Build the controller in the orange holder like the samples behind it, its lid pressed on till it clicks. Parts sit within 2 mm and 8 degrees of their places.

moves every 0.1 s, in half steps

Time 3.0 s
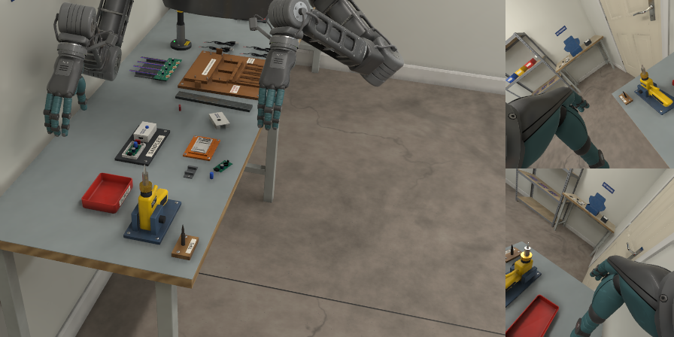C535 R404705588500600500478500402096t515488623i521606624m504606625r487607622e403715681 L516696588500600501521499598096t515512623i521394624m504394625r487393622e589693653

hold
B495500500
B483500500
B467501500
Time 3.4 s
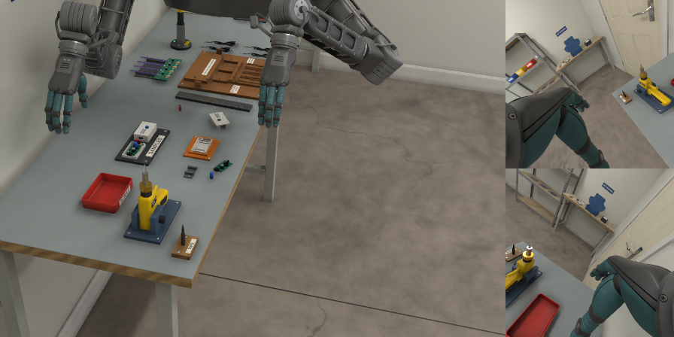C535 R405705592500600500478500402096t515488623i521606624m504606625r487607622e404715684 L517695591500600501521500598096t515512623i521394624m504394625r487393622e589693655

B454501500
B447500501
B447501501
B453501500
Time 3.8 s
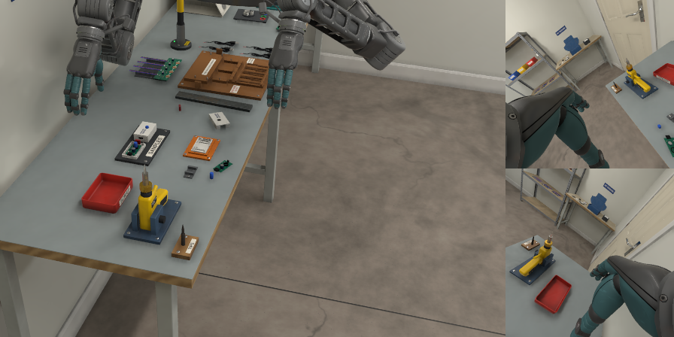C535 R410706615500600500478500402096t515488623i521606624m504606625r487607622e409715704 L523696614500600501521499598096t515512623i521394624m504394625r487393622e595693676

B464500500
B480501500
hold
hold
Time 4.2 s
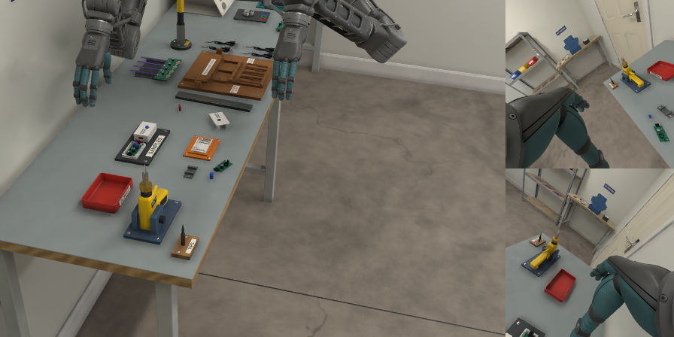C535 R412706623500600500478500402096t515488623i521606624m504606625r487607622e411715715 L525696622500600501521499598096t515512623i521394624m504394625r487393622e597693687

hold
hold
hold
hold
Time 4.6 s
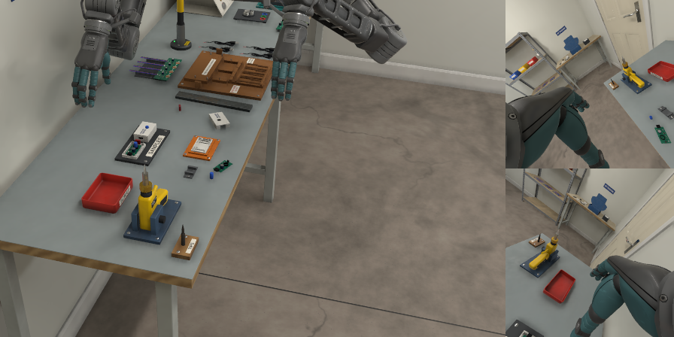C535 R412706622500600500478500402096t515488623i521606624m504606625r487607622e411715714 L525696621500600501521499598096t515512623i521394624m504394625r487393622e597693686

hold
hold
hold
hold
Lm500501500
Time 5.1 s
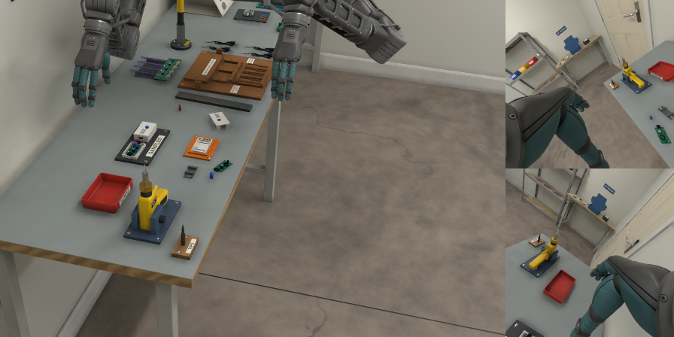C535 R412705622500600500478500402096t515488623i521606624m504606625r487607622e411715714 L525696621500600501521499598096t515512623i521394624m504394625r487393622e597693686

Li498500500m500515500r500508501
Li496500500m500547485r500538496
Li495500500m501555465r502563471
Lm502543453r502555450
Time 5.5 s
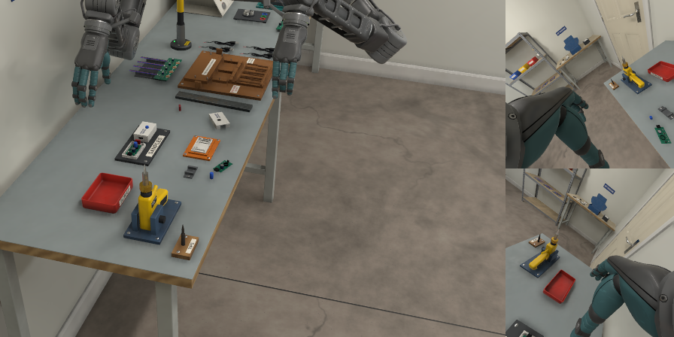C535 R412705622500600500478500402096t515488623i521606624m504606625r487607622e411715714 L525696621500600501521499598081t515512623i517394624m504438612r487432617e597693686

Li498500500m502519463r503529453
Lr501506471
Lr500500490
Lr500499495
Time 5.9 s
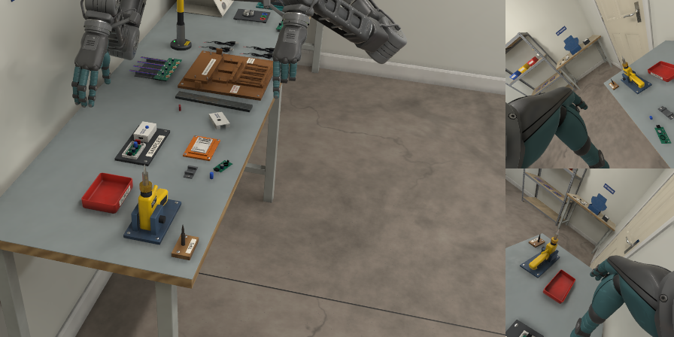C535 R412705622500600500478500402096t515488623i521606624m504606625r487607622e411715714 L525696621500600501521499598071t515512623i516395624m506456575r490460568e597693686

L498500502t500489501i500511501
L495500505500502500500
L493500509500504500500t500486501i500513501
L486500516500506500500t500488500i500513500
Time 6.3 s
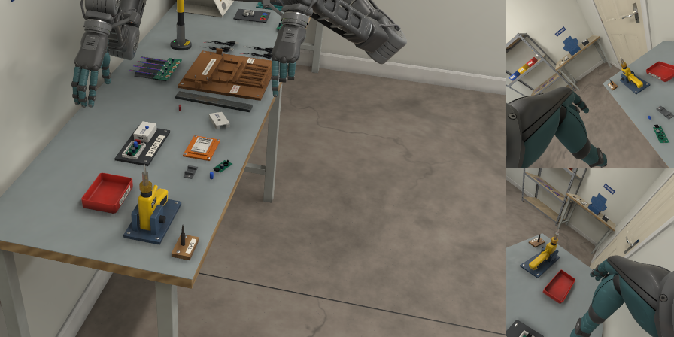C535 R412705622500600500478500402096t515488623i521606624m504606625r487607622e411715714 L524696622500600501523499597054t515501624i516406625m506457575r490459566e597694686

L479500524498508500500t500487500i500513500
L474500529498512500500t500487500i500512500
L469500536500514500500t500488500i500512500
L465502542500516502500t500489500i500512500
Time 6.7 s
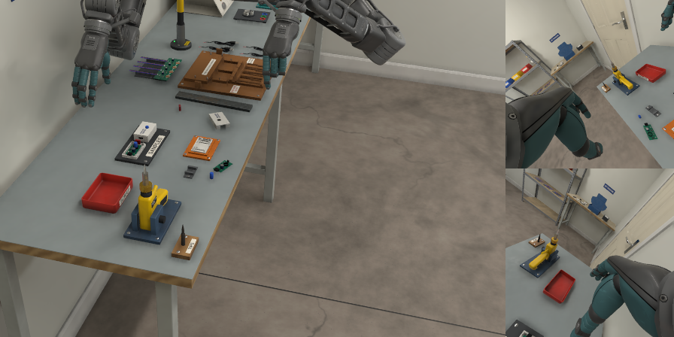C535 R412705622500600500478500402096t515488623i521606624m504606625r487607622e411715714 L518696628500600500530500595031t515486624i516422625m506457575r490459566e596695686

L458502547498518502500t500491500i500512500
L453500553498520500500t500491500i500511500
L451498556498522500500t500491500i499505500
L448500562498524502500t500501500i499501500
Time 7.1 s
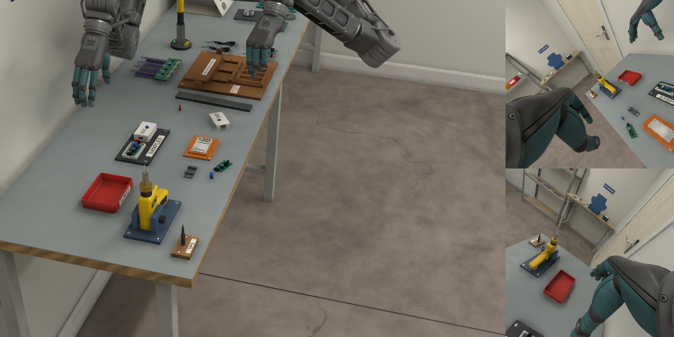C535 R412705622500600500478500402096t515488623i521606624m504606625r487607622e411715714 L508696640499600498544502590013t515475625i516435626m506457575r490459566e593697685

L445502566498526502500t501488497i502513496m500500498r500500499
L441502567500526502500t500496500i500502500m500499500r500501500
L439500567500526502500t501483496i502515496m500500499r500500499
L439500569498526502500t503471487i505526487m500500497r500500497
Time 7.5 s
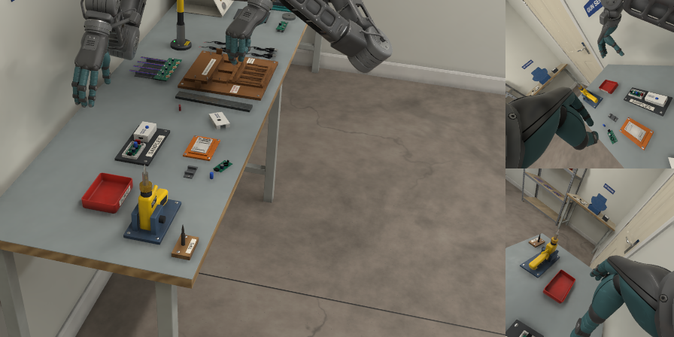C535 R412705622500600500478500402096t515488623i521606624m504606625r487607622e411715714 L496696654498600497561504579002t516467623i516442624m506456574r490460566e586700683

L439502571498528502500t499503501i499495501m500500501r500500501
L437508569500528502500
L449510552500522502500t499511503m500500502
L475506523
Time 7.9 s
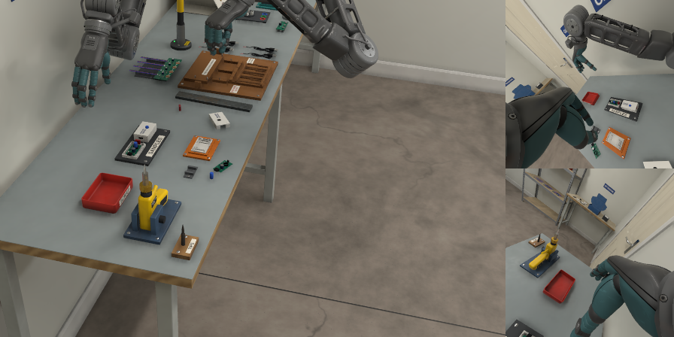C535 R412705622500600500478500402096t515488623i521606624m504606625r487607622e411715714 L483697668496600496575506566005t515468624i515438625m506456574r490460566e577703681

hold
hold
hold
L500500500
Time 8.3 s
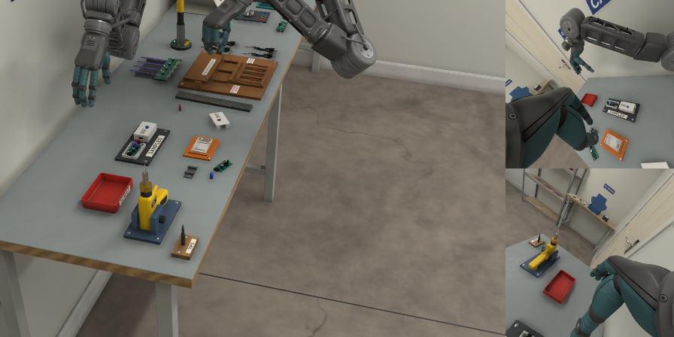C535 R412705622500600500478500402096t515488623i521606624m504606625r487607622e411715714 L482698669495600496575506566008t515470624i515437625m506456574r490460566e577704681

hold
L498502504500502500500
L491508509500504500500
L479520520500508500500
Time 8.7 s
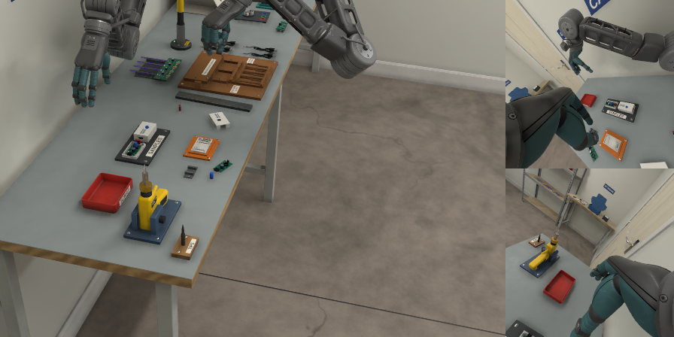C535 R412705622500600500478500402096t515488623i521606624m504606625r487607622e411715714 L481698670495600496576506564008t515470624i515437625m506456574r490460566e576704681

L468534532500514500500
L458548547500518502500
L452558559498522504500
L449566566498524504500
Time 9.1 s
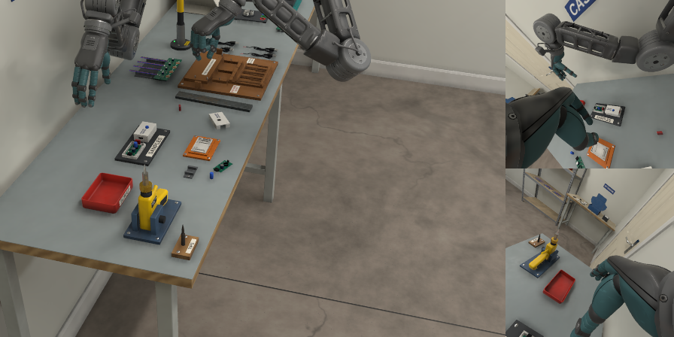C535 R412705622500600500478500402096t515488623i521606624m504606625r487607622e411715714 L473708679494600496584507554008t515470624i515437625m506456574r490460566e574709684

L447574568498526504500
L446582564500524502500
L450584560500522502500
L457584551500520504500
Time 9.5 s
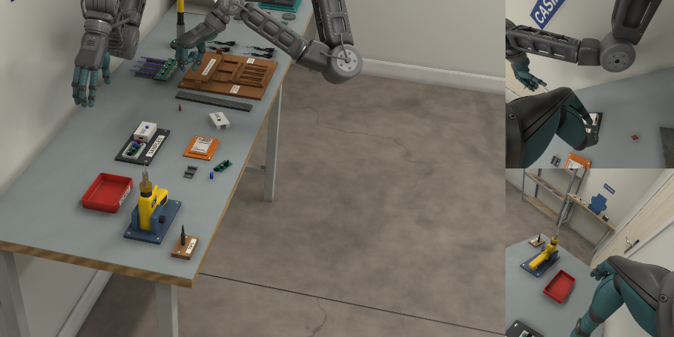C535 R412705622500600500478500402096t515488623i521606624m504606625r487607622e411715714 L461725693492600496592509538008t515470624i515437625m506456574r490460566e570716691

L467582538500516504500
L479578524500510502500
L491572511
L498562504
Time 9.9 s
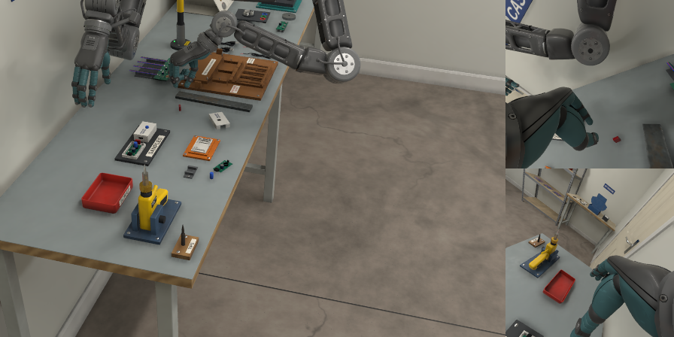C535 R412705622500600500478500402096t515488623i521606624m504606625r487607622e411715714 L456741699490599497595510530008t515470624i515437625m506456574r490460566e572719697

L500552500
L500538498
L500524498
L500514500
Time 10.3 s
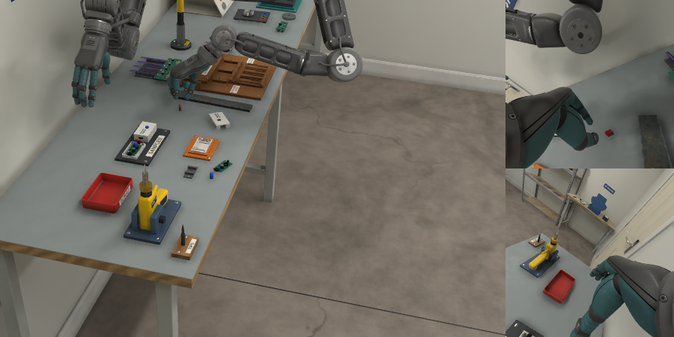C535 R412705622500600500478500402096t515488623i521606624m504606625r487607622e411715714 L456751699490599497595510530008t515470624i515437625m506456574r490460566e574720700

hold
hold
hold
hold
L500502502500502500500
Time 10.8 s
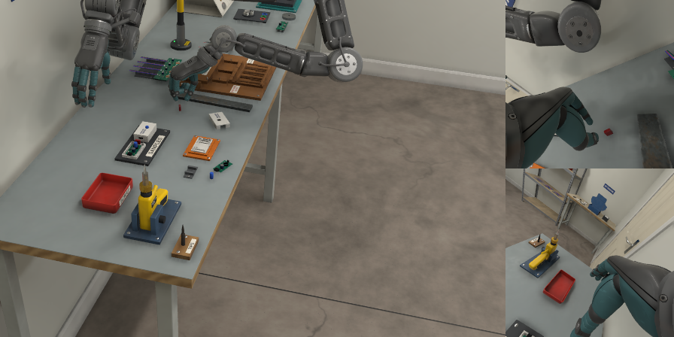C535 R412705622500600500478500402096t515488623i521606624m504606625r487607622e411715714 L456752700490599497595511530008t515470624i515437625m506456574r490460566e574720700

L497504506500504500500
L495510509500506500500
L494514513500508500500
L494518515500508500500
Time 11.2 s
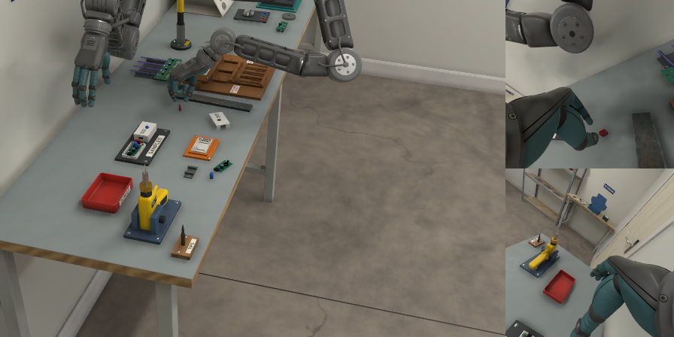C535 R412705622500600500478500402096t515488623i521606624m504606625r487607622e411715714 L455754702490599497596511525008t515470624i515437625m506456574r490460566e574720700

L494520513500506500500
L497522510500504500500e500498498
L500522504
L500520500500502500500
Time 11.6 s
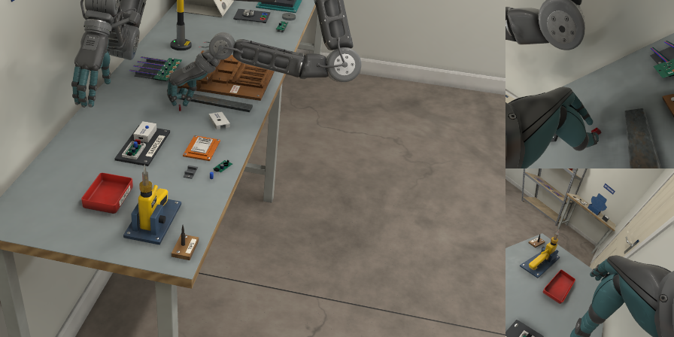C535 R412705622500600500478500402096t515488623i521606624m504606625r487607622e411715714 L455759703490599497597511523008t515470624i515437625m506456574r490460566e573720700

L500516502
L500510500
L500508498
hold
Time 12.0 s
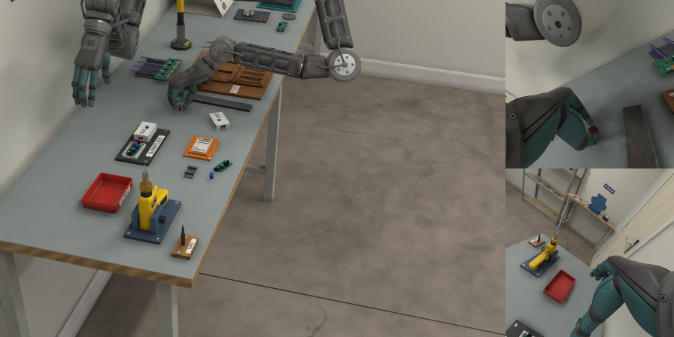C535 R412705622500600500478500402096t515488623i521606624m504606625r487607622e411715714 L455761704490599498597511522008t515470624i515437625m506456574r490460566e574720701

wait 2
Lt500496500i500503500
hold
Lt500496500i500504500
Lt500496500i500504500
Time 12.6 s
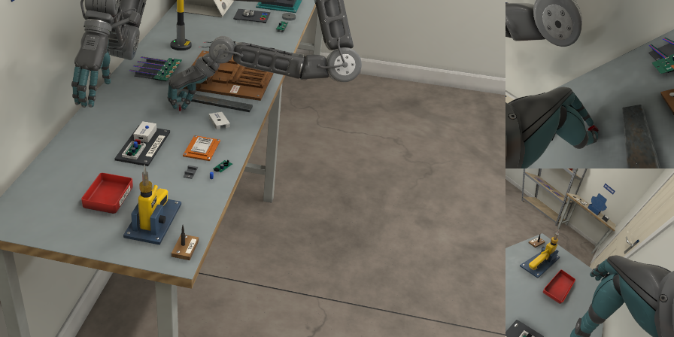C535 R412705622500600500478500402096t515488623i521606624m504606625r487607622e411715714 L455761704490599498597511522003t515466624i516440625m506456574r490460566e574720701

Li500504500
Lt500497500i500504500
Lt500497500i500504500
Lt500497500i500504500
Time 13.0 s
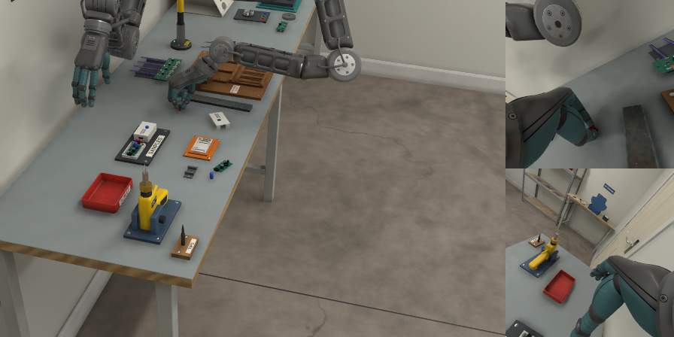C535 R412705622500600500478500402096t515488623i521606624m504606625r487607622e411715714 L455761704490599498597511522000t515463624i516444626m506456574r490460566e574720701

Lt500501500i500503500
Lt501496499i501505498m500500499r500500499
Lt501493498i501507497m500500497r500500497
hold
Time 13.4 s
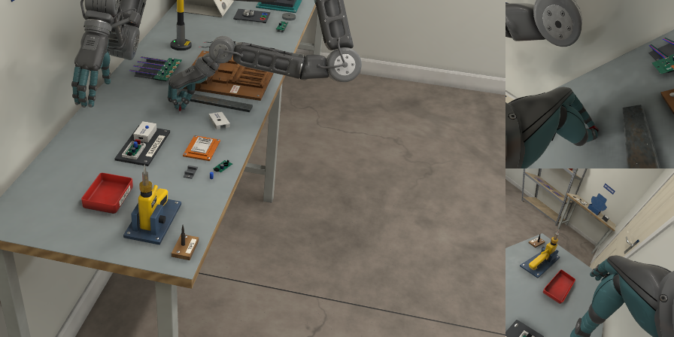C535 R412705622500600500478500402096t515488623i521606624m504606625r487607622e411715714 L455761704490599498597511522000t515463624i516446625m506456573r490460565e574720701

L500494500t500492498i501507498m500500497r500500497
L500486500m500500497r500500497
L502474498500498500500m500500497
L505462495502494498500t501493498m500500497r500500497
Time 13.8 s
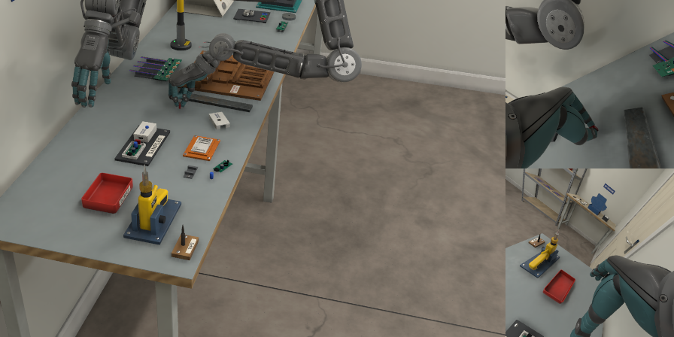C535 R412705622500600500478500402096t515488623i521606624m504606625r487607622e411715714 L455758703490599497597511523000t515462624i516446626m506456569r490460562e574720700

L510458485504488497500
L516464470504478497500m500500497r500499497
L524476457507468495500
L531488445511458493500
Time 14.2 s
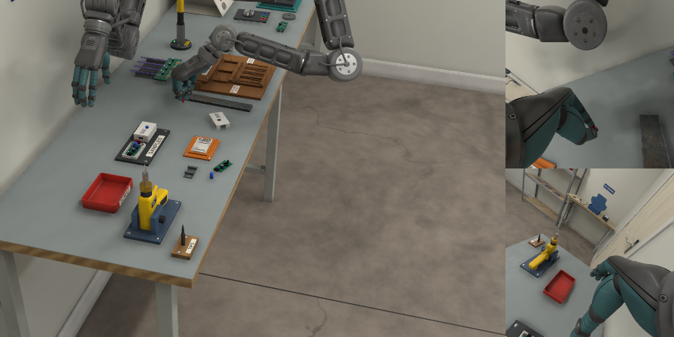C535 R412705622500600500478500402096t515488623i521606624m504606625r487607622e411715714 L458751697493600500592507538000t515462624i516446626m506456566r490459558e574720700

L536498434515450494500m500499498r500499499
L542500425517446494500
L546500421517442496500
L548500419517440496500e507500505
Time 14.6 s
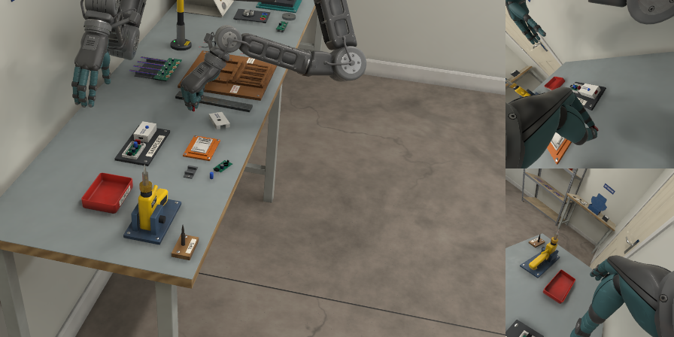C535 R412705622500600500478500402096t515488623i521606624m504606625r487607622e411715714 L466750684495599509574498567000t515462624i516446626m506455564r490458558e576721703

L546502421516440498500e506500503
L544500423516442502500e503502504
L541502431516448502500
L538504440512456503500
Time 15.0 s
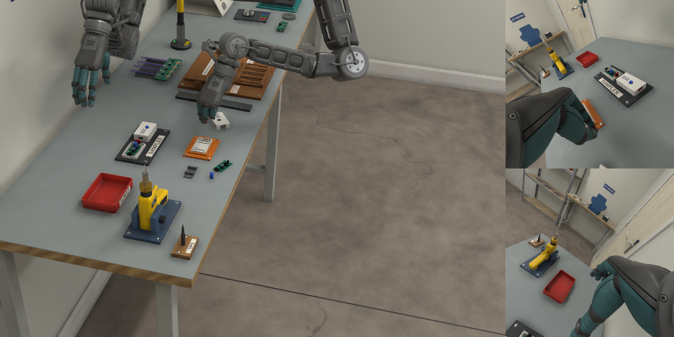C535 R412705622500600500478500402096t515488623i521606624m504606625r487607622e411715714 L477750666488597520534485593000t515462624i516446626m506455564r490458557e577721704

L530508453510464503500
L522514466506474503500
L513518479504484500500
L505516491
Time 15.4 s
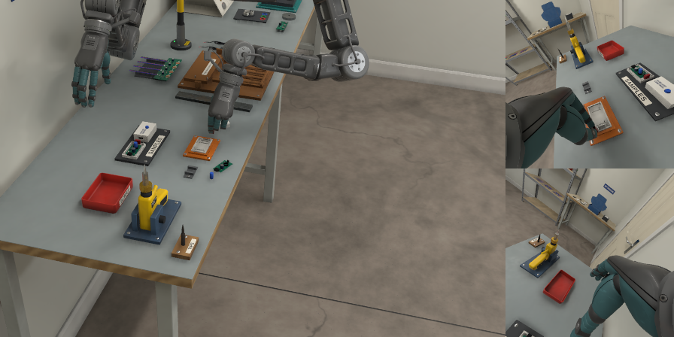C535 R412705622500600500478500402096t515488623i521606624m504606625r487607622e411715714 L482753658482596522514481597000t515462624i516446626m506455564r490458557e577722705

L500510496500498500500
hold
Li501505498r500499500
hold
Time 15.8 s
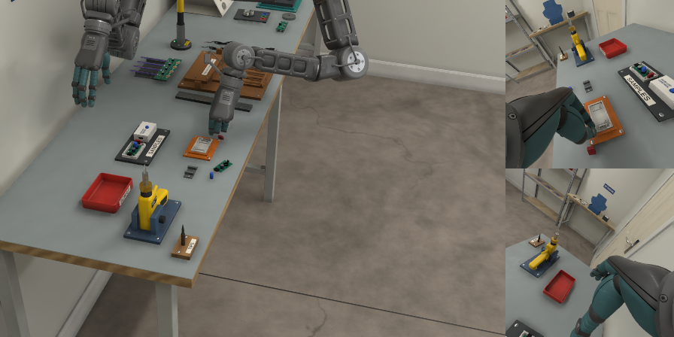C535 R412705622500600500478500402096t515488623i521606624m504606625r487607622e411715714 L482754658482596522513480597000t515460624i517449625m506455564r490458557e577722706

hold
hold
L500500500
Lt500498499i500500501
Lt499512503i498483504m500500502r500501501
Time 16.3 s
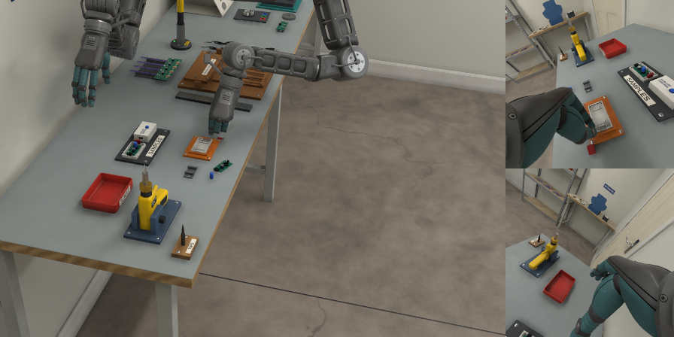C535 R412705622500600500478500402096t515488623i521606624m504606625r487607622e411715714 L482754658482596522513481597000t515460624i517447626m506455564r490457557e577722706

Lt500527504i498464503m500501505r500501503
Lt500545501i499452498m500500506r500501505
Lt501537498r500501506
Lt500528495m500499504r500501505
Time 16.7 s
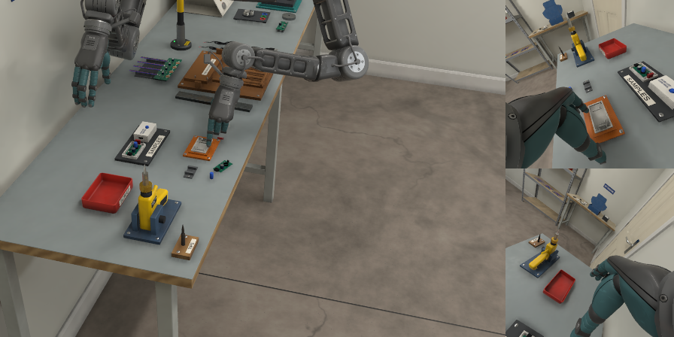C535 R412705622500600500478500402096t515488623i521606624m504606625r487607622e411715714 L482754658482596522513481597059t515502626i515401626m506455570r490459563e577722706

Li500490497m500501505r500501504
Lt500507498i500494498
hold
hold
hold
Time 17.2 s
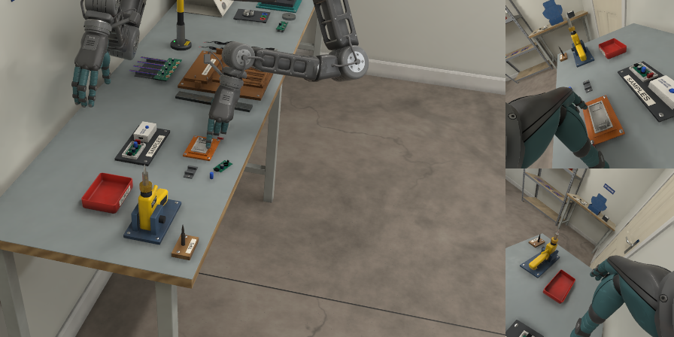C535 R412705622500600500478500402096t515488623i521606624m504606625r487607622e411715714 L482754658482596522513481597072t515512623i515394624m506456575r490460566e577722706

L500494500t500485501i500511502
L500490500500502500500t500483500
L500488500498510500500t500485497i500513500
L502490500498520498500t500490492i500511493
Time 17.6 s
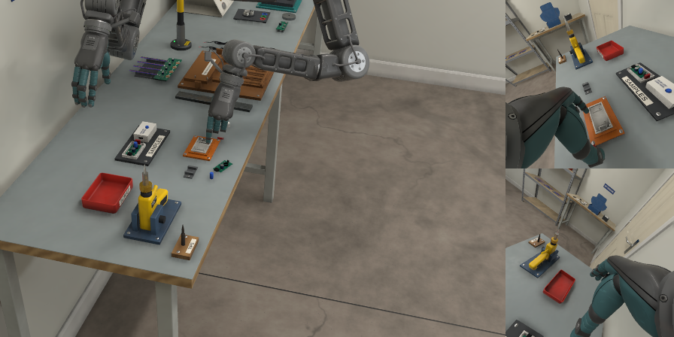C535 R412705622500600500478500402096t515488623i521606624m504606625r487607622e411715714 L482752658483596522518481597047t515495622i515408625m506456575r490460566e578721705

L502496502495538495500t501488484i500511488
L502500502493554495500i501512483
L501500504490570497500t501489490i501510488
L503500504488580497500t500489496i501510494
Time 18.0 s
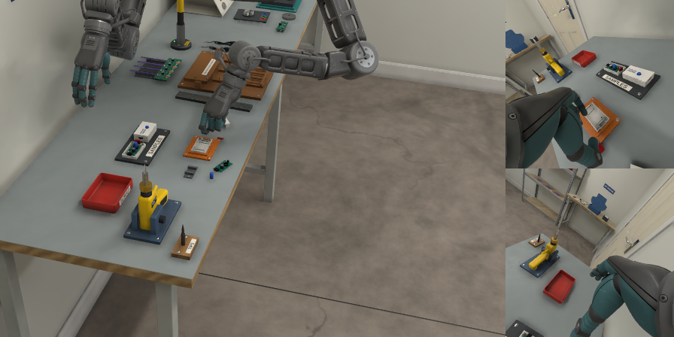C535 R412705622500600500478500402096t515488623i521606624m504606625r487607622e411715714 L483752658496598520558486580026t517482607i516424608m506456575r490460566e583716700

L505500505486590498500t501490499i501510499
L505500507486596500500t500498500i500501500
L507500507485594504500t500500499i500502499m500500497r500500498
L507498507487592506500t500497500i500504500m500500499r500501500
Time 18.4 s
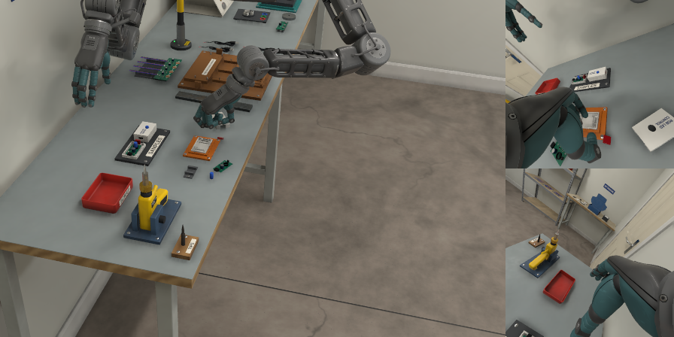C535 R412705622500600500478500402096t515488623i521606624m504606625r487607622e411715714 L484752659505600508596493526018t517476606i517429607m506456573r490460565e589707693

L507500505489584507500t500503499i501504499r500500499
L507502505491574509500t500499500i500504500m500500501r500500501
L505508505495560507500i500501500
L503512504497546506500t500496499i500503499m500500499r500500499
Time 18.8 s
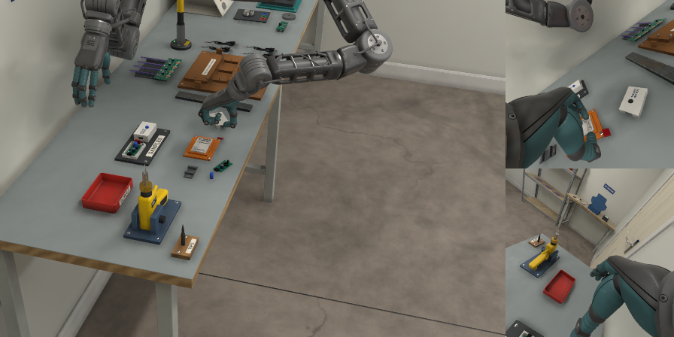C535 R412705622500600500478500402096t515488623i521606624m504606625r487607622e411715714 L486753660501600501597499476015t517475606i517433607m506457574r490460566e589703688

L502512502498528504500t500498500i500500501m500500501r500500501
L502510500498512502500t500499500i500503500m499500500r500500499
L502506500t501498501i500500501m500500501r500500501
L500504500t500498500i500502499r500500499
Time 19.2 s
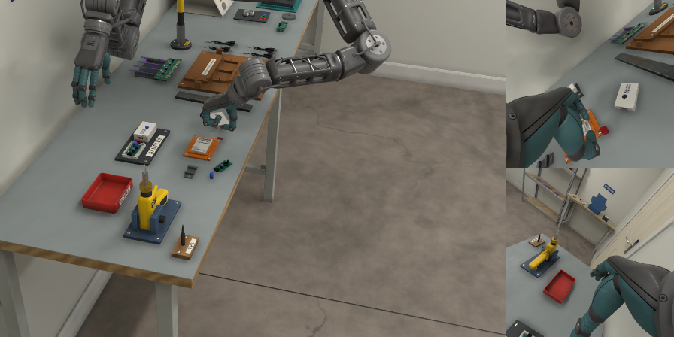C535 R412705622500600500478500402096t515488623i521606624m504606625r487607622e411715714 L486755660500600500594500467011t517473606i517435608m506457574r490460566e588703687

Lt500499500i500499500r500500501
hold
hold
L500500502502500498500
L500504502504500499500
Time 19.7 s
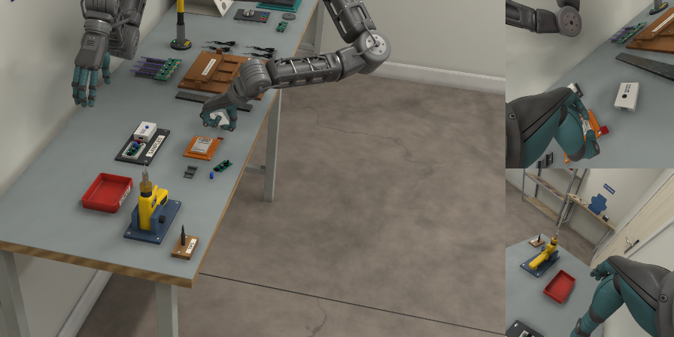C535 R412705622500600500478500402096t515488623i521606624m504606625r487607622e411715714 L486755660500600500594500467011t517472606i518434608m507457574r490460566e588703687

L500508502508500499500
L501514504512498498500
L501518504515498496500
L503520506515498496500
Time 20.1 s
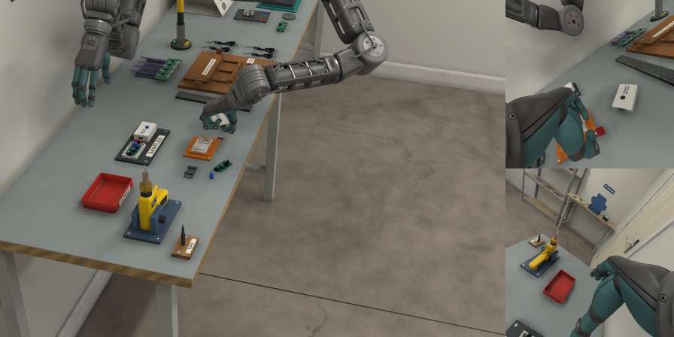C535 R412705622500600500478500402096t515488623i521606624m504606625r487607622e411715714 L486758661502600509595501468011t517472606i518434608m507457574r490460566e586704687

L501520506515498496500
L501522504515498496500
L502522502512498498500
L502520502508500499500
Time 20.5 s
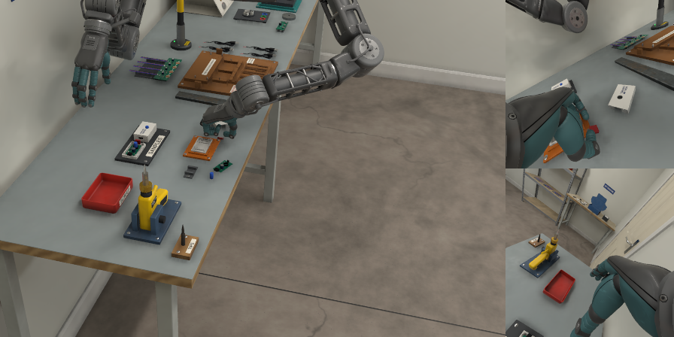C535 R412705622500600500478500402096t515488623i521606624m504606625r487607622e411715714 L487762663504598519595502470011t517472606i518434608m507457574r490460566e583706687

L500518502
L500516500
L500510500
L500506500
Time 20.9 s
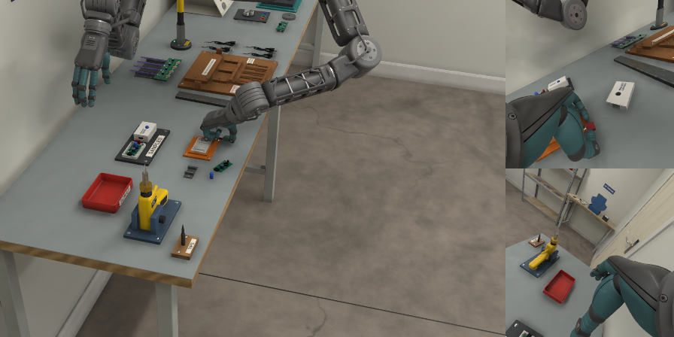C535 R412705622500600500478500402096t515488623i521606624m504606625r487607622e411715714 L487766663505598521595502469011t517472606i518434608m507457574r490460566e582707687

hold
hold
hold
L500502498t500495500i500505500
hold
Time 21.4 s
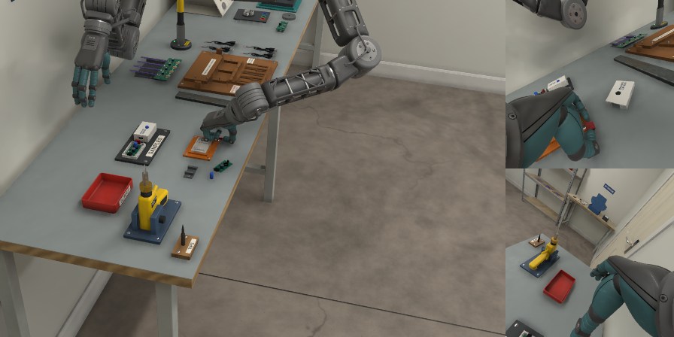C535 R412705622500600500478500402096t515488623i521606624m504606625r487607622e411715714 L487766663505598520595502469008t517470606i518436608m507457574r490460566e582707687

hold
Li501505500
Li501505500
Lt501502500i500501500
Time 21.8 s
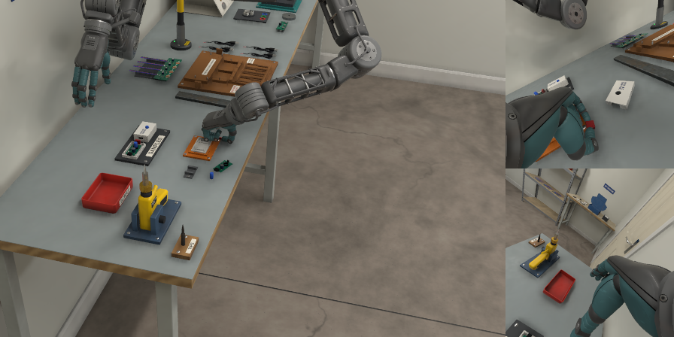C535 R412705622500600500478500402096t515488623i521606624m504606625r487607622e411715714 L487766663505598520595502469004t517468606i519441608m507457574r490460566e582707687

Lt501500499i500501499m500500499r500500499
Lm500500497r500500497
Lt500496499i500503499
L500500498m500500497r500500497
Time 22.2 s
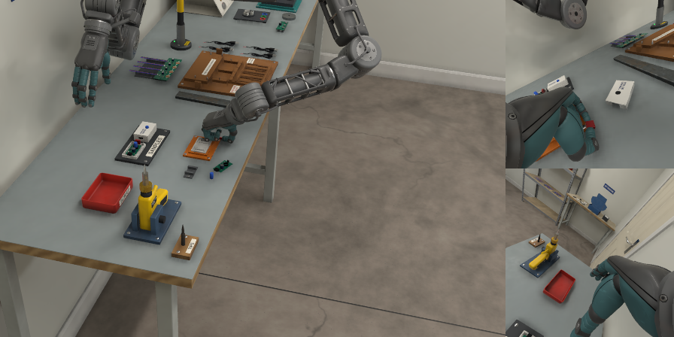C535 R412705622500600500478500402096t515488623i521606624m504606625r487607622e411715714 L487766663505598520595502469004t518467606i518440608m507456571r490460564e582707687

L500498498m500500497r500500497
L500492498t500497499i501504499m500500497
L502486498498498500500t500496498i501504498m500500497r500500497
L503482504487498504500t500498499i500503499m500500497r500499498
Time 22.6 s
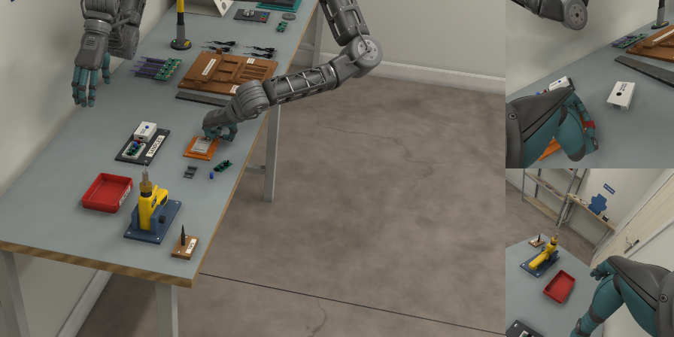C535 R412705621500600500478500402096t515488623i521606624m504606625r487607622e411715714 L487764662504598518595502470003t517467606i519441608m507456568r490460560e583707687

L506480513473500509500
L514488520450502516500m500499500
L517498524433500524500m500500501
L517504526430500526500r500500501
